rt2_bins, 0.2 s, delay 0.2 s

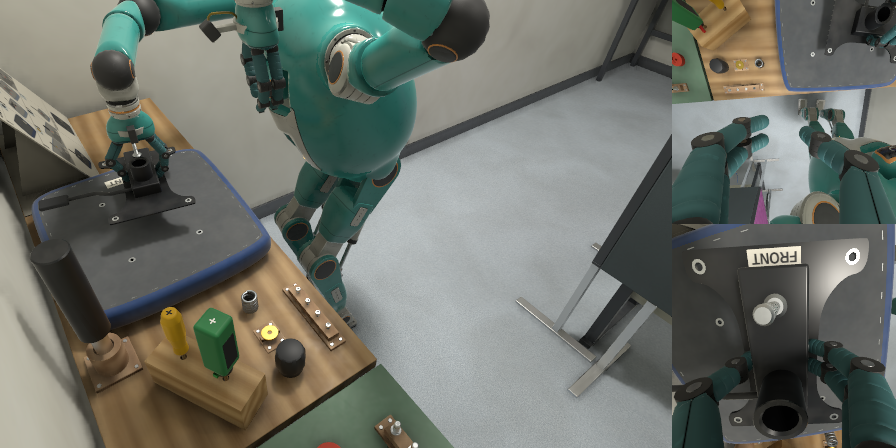R 496 79 903, 0 0 -100, -100 5 0, 50, tips 0 -37 145, 12 31 146, -12 29 146. L 298 324 1160, 0 0 -100, 0 -100 0, 33, tips 0 26 146, 12 -24 147, -12 -24 147. Base. Camera 535 989 1523, -37 -63 -68, -88 48 4

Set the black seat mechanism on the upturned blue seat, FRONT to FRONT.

0 131 129 120 128 128 138 183 128 128 128 128 128 128 128 128 128 128 128 128 128 128 128 187 128 128 128 128 128 128 128 128 128 128 128 128
